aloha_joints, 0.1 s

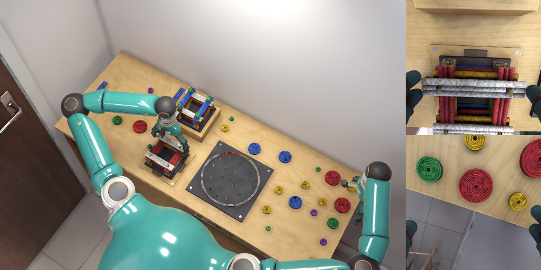R joints 118 90 -81 85 103 -92 -2, 550 -421 85, 1 0 -100, 92 40 1, 126, tips 0 -74 145, 12 72 146, -12 73 146. L joints 123 93 -75 130 -70 91 -25, 396 251 92, -1 0 -100, 0 -100 0, 119, tips 0 69 146, 12 -67 147, -12 -67 147. Torso joints 343. Base. Camera -199 -310 1612, 39 27 -88, 54 -84 -2
[2.146, 1.628, -1.306, 2.262, -1.220, 1.585, -0.444, 0.95, 0.000, 0.069, 0.146, 0.012, -0.067, 0.147, -0.012, -0.067, 0.147, 2.064, 1.575, -1.420, 1.478, 1.799, -1.610, -0.034, 1.00, 0.000, -0.074, 0.145, 0.012, 0.072, 0.146, -0.012, 0.073, 0.146, 0.343, 0.000, 0.000, 0.000]

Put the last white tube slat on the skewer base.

[2.170, 1.659, -1.278, 2.225, -1.179, 1.638, -0.476, 1.00, 0.000, 0.074, 0.146, 0.012, -0.073, 0.147, -0.012, -0.072, 0.147, 2.064, 1.575, -1.420, 1.479, 1.799, -1.611, -0.033, 1.00, 0.000, -0.074, 0.145, 0.012, 0.072, 0.146, -0.012, 0.073, 0.146, 0.343, 0.000, 0.000, 0.000]
